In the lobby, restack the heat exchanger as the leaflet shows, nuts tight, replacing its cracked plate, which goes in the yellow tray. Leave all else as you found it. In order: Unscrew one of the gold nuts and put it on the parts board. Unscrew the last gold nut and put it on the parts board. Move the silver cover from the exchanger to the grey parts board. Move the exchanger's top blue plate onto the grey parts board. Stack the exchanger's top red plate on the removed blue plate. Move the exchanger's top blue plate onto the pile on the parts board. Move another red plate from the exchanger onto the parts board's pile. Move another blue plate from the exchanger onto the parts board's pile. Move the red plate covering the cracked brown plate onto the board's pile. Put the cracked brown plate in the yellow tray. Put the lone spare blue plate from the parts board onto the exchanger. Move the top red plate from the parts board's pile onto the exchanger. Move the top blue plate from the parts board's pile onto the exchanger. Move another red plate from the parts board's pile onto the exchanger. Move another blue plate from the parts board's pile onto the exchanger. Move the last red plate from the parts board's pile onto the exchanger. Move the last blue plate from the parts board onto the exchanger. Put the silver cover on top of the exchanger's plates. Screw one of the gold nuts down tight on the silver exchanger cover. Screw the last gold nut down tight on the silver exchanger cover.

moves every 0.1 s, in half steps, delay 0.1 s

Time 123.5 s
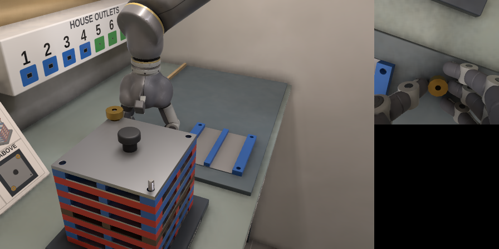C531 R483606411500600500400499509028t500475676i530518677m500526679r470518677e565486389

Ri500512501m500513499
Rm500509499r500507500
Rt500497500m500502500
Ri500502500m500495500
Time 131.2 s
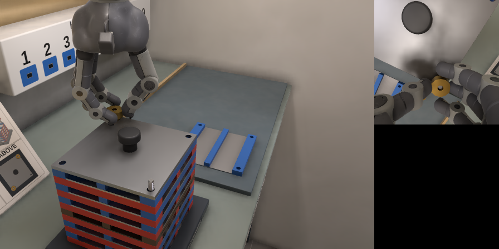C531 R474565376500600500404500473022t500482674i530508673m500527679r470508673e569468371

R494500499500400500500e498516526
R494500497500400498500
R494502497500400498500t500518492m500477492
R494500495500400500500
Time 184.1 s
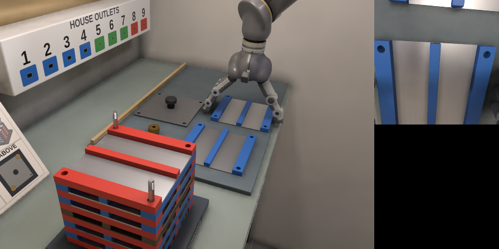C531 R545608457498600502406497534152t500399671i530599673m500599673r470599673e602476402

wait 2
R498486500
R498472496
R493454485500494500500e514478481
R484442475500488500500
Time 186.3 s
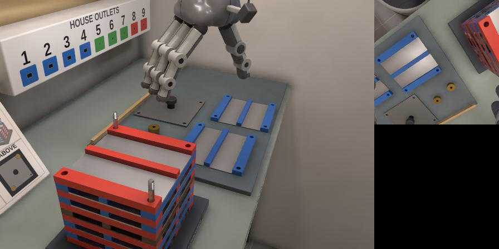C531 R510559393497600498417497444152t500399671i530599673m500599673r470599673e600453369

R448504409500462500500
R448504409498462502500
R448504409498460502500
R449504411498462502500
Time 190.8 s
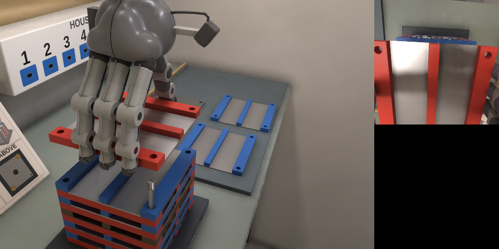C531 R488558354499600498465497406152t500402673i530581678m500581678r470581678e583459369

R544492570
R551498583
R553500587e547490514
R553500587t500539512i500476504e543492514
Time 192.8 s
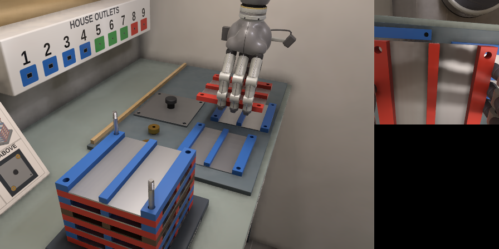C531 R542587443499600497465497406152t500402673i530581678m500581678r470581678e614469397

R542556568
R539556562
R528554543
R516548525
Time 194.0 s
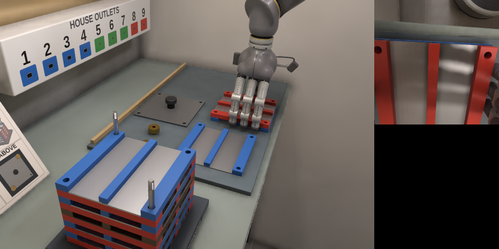C531 R551606457499600498465498406152t500399671i530585677m500585678r470585678e615481408

Rt500494496i500514495r500514495
Rt500499500i500510496r500510496
Rt500505504
Ri500501500
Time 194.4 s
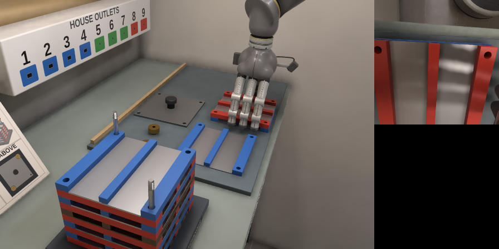C531 R551606457499600498465497406152t500395668i530598673m500598673r470598673e615481408

hold
Rt500502501
hold
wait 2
R500488500
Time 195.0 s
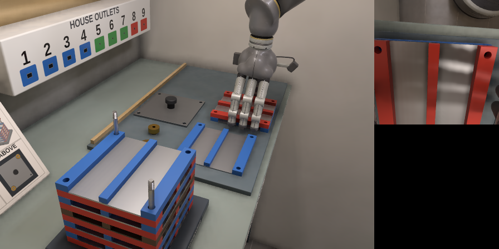C531 R551606457499600498465497406152t500399671i530599673m500599673r470598673e615481408

R498474498
R495456492500504500500e507480485
R488442481500508500500
R475436462500516500500
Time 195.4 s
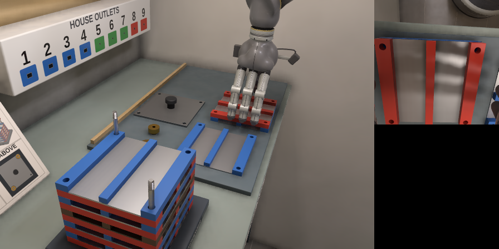C531 R550598456499600498463498407152t500399671i530599673m500599673r470598673e616478406

R463438443500524500500
R454444432498528500500
R450448427498530500500
R450450427498530500500
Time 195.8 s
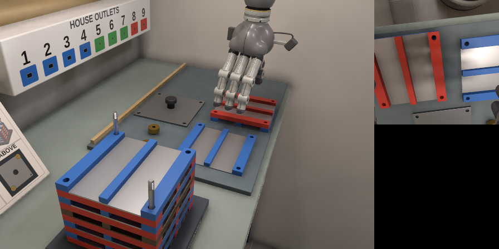C531 R541585443498600498446497416152t500399671i530599673m500599673r470598673e614468397

R450450425498530500500
R450450425498532500500
R450450425498532500500
R452450428500530500500e484476456
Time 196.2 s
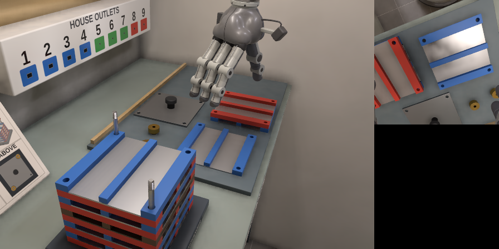C531 R530574426498600498427497432152t500399671i530599673m500599673r470598673e608460385

R452452428500530500500
R450454425498530500500
R448456423498530500500
R447464421498532500500
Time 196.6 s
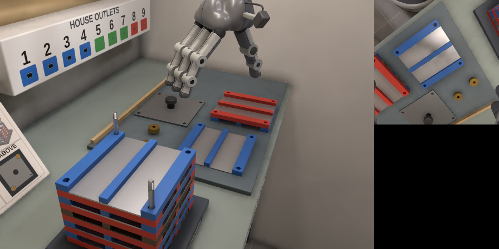C531 R518562408497600499411497454152t500399671i530599673m500599673r470598673e603454372

R447474419498534502500
R445486419500534502500
R443492417500534500500
R443498415500534500500
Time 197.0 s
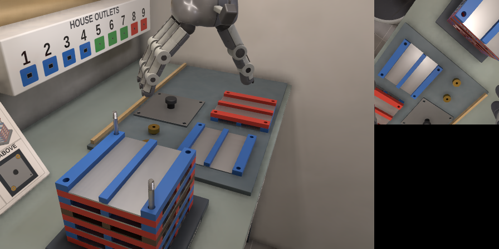C531 R506558389497600500402497479152t500399671i530599673m500599673r470598673e597453366

R445504417500536502500
R445504417500536502500e464508493
R443502417500534502500
R443504417498534502500
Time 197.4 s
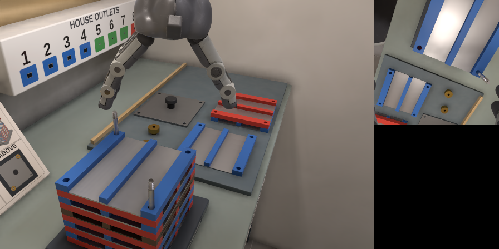C531 R494559370497600501400497507152t500399671i530599673m500599673r470598673e588455363

R445504417500534502500
R452504426500530502500
R459502438500524502500
R472502457500518502500
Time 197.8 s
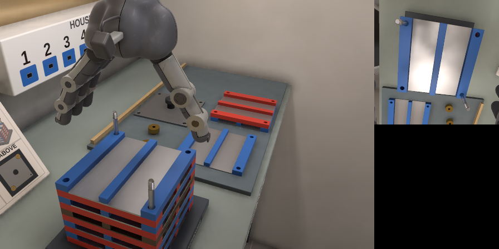C531 R483560354497600502405496530152t500399671i530599673m500599673r470598673e578458359

R482500474500510502500
R493498489500504502500
hold
hold
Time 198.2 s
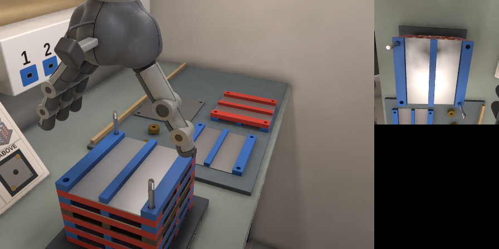C531 R481560350496600502406496535152t500399671i530599673m500599673r470598673e576458358

R500500500
R500502500
R500510500
R502522500
R502540500
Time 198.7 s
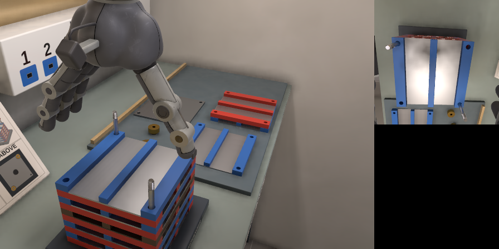C531 R481561350496600502406495535152t500399671i530599673m500599673r470598673e576458358

R502554502
R502562502
R500558500t500506503i500496502m500496502r500498501
R500544500t500513505i500488505m500489505r500490505
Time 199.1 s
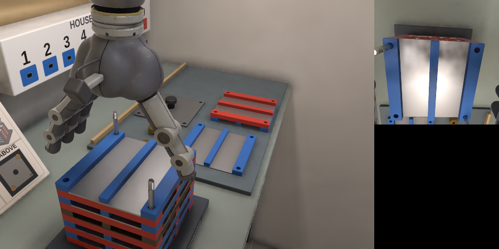C531 R481574350496600502406496535152t500399671i530599673m500599673r470598673e571462361

R500528500m500489505e491512511
R502512500t500505502i500491503m500491503r500491504
Rt500492496i500490501m500490501r500490501
Rt500491496i500499501m500494501r500487501
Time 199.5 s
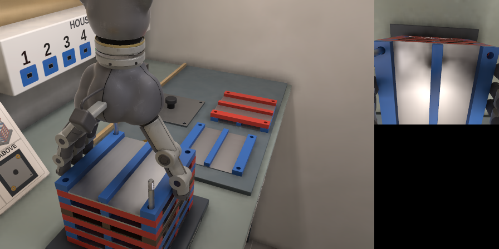C531 R481579350496600502406496535152t500406674i530588678m500589678r470589678e570463362

Rt500496498i500499500m500499500r500498500
Rt500512506i500494503m500495503r500496503
Rt500528511i500484504m500487504r500489505
Rt500537512i500479505m500480505r500481506
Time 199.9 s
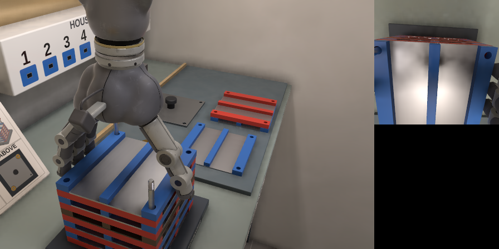C531 R481579350496600502406496535152t500401672i530585678m500585678r470584678e570464362

Rm500480504r500481504
R500496500500500500500t500540511i500475503m500475503r500476503
R500488500498500498500
R500470498498500496500
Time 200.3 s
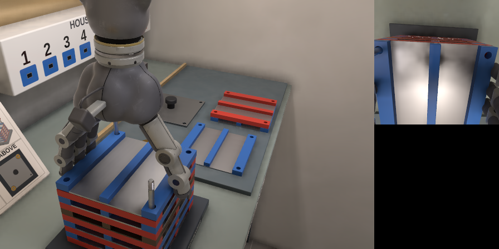C531 R481578350497600501406497535152t500403673i530582678m500582678r470582679e570463362

R502452498
R502444498
R502442500
R502450500
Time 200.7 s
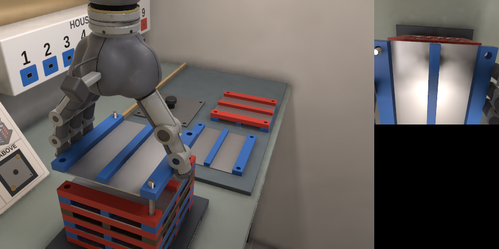C531 R481567350498600501406498535152t500403673i530582678m500582678r470582678e573460360

R502462500
R500478498
hold
R500498500
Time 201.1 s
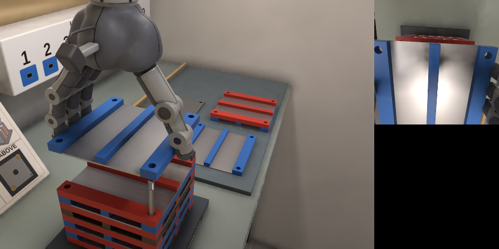C531 R481561350498600501406498535152t500403673i530582678m500582678r470582679e575459359

hold
hold
hold
R502490504
R507480513t500539512
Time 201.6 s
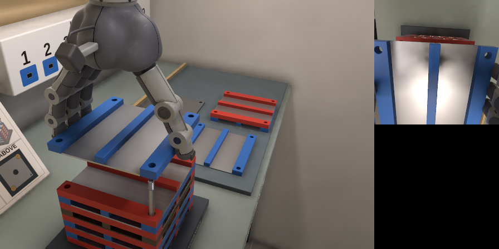C531 R481561350498600501406498535152t500403673i530582678m500582678r470582679e575459359

R519478532
R532482551
R544490570
R551498581e543484516
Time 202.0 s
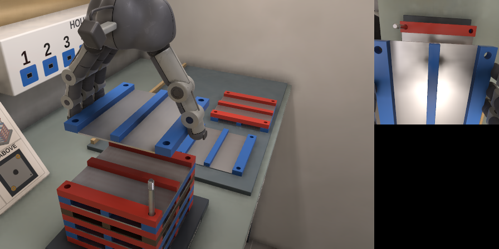C531 R486557359498600501406498535152t500402673i530582678m500581678r470581679e580457359

R553500585e543488518
R553500587
R553500585
R553502585
